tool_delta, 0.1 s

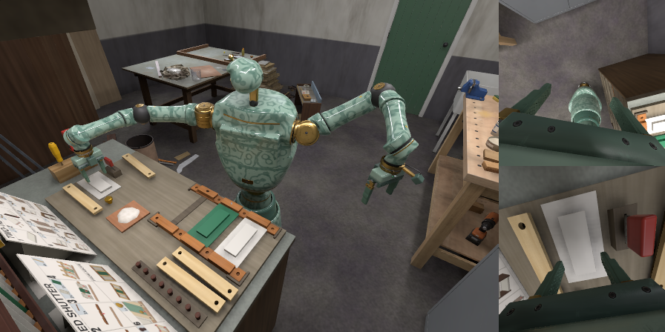R -704 740 890, 1 100 0, 56 0 83, 68. L 465 609 637, 0 100 0, -91 0 -42, 110. Base. Camera 827, 1 61 80, 100 -1 0

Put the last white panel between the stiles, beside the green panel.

R512495508500501500500 L500500500 B500500500
